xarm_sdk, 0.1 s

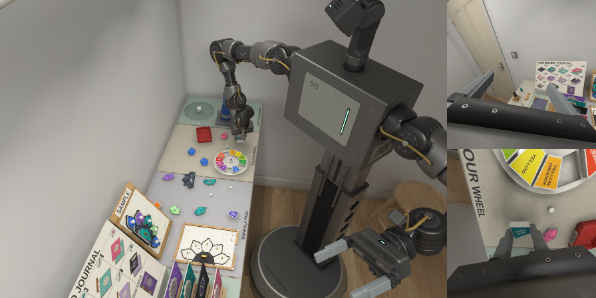R 67 -515 47, -10 -26 -96, 93 -38 0, 36. L 533 392 589, 96 -22 -15, -26 -86 -44, 110. Base. Camera 881 507 1199, -41 -60 -69, -82 57 0
right.set_servo_cartesian([66.9, -515.2, 46.9, 179.9, 16.4, 67.7])
right.set_gripper_position(276)
left.set_servo_cartesian([533.2, 392.1, 588.7, -108.6, -62.5, -86.3])
left.set_gripper_position(850)
base.move(0.0, 0.0, 0.0)

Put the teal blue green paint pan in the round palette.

right.set_servo_cartesian([85.9, -487.7, 81.5, 176.9, 14.4, 56.9])
right.set_gripper_position(214)
left.set_servo_cartesian([533.4, 392.6, 588.5, -108.7, -62.6, -86.3])
base.move(0.2, 0.0, 0.0)
